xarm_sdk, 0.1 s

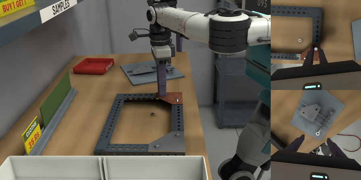R 347 -304 109, 0 0 -100, -89 -46 0, 102. L 443 -77 49, 0 0 -100, -12 -99 0, 19. Base. Camera 677 832 478, -14 -90 -41, -98 19 -7
right.set_servo_cartesian([347.5, -303.7, 108.9, 180.0, 0.0, -62.7])
right.set_gripper_position(677)
left.set_servo_cartesian([442.7, -76.7, 49.0, 179.9, -0.2, -7.0])
left.set_gripper_position(128)
base.move(0.0, 0.0, 0.0)

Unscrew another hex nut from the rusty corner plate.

left.set_servo_cartesian([442.8, -76.8, 49.1, 180.4, -0.1, -35.0])
